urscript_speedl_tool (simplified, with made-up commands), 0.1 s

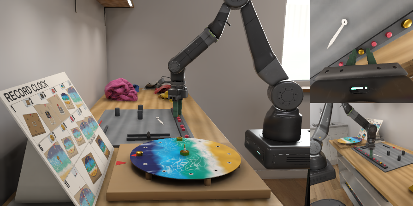R 103 308 1317, 0 100 0, 48 0 88, 30. Base. Camera 344, 0 19 98, 100 0 0

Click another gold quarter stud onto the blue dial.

speedl(in_tool([0.000, 0.000, 0.000, 0.00, 0.00, 0.00]), a=5)
rq_move(228)
set_base([0.000, 0.000, 0.00])
